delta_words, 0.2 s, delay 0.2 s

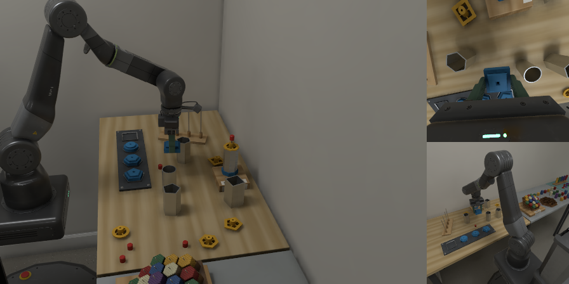R -116 742 1244, 0 100 -1, 8 -1 -100, 54. Base. Camera 1672, 2 50 86, 100 -4 0

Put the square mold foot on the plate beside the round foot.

R left 62 down 16 away 79 ccw 2 close 4
